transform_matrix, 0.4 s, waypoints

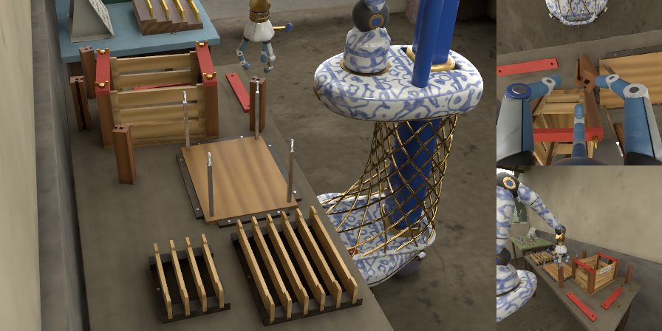R 407 -7 1008, 0 0 -100, 57 82 0, 59, tips 0 -39 147, 32 18 146, -32 18 146. Base. Camera 826 1753 1953, -17 -79 -59, -98 21 0
matrix: -0.823 0.568 -0.004 0.407 0.568 0.823 -0.003 -0.007 0.001 -0.005 -1.000 1.008; gripper: 0.059; thumb: 0.000 -0.039 0.147; index: 0.032 0.018 0.146; middle: -0.032 0.018 0.146
base: 0.000 0.000 0.000

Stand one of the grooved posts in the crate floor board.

matrix: -0.831 0.556 0.002 0.405 0.556 0.831 0.001 -0.005 -0.001 0.002 -1.000 0.946; gripper: 0.060; index: 0.033 0.019 0.146; middle: -0.033 0.019 0.146
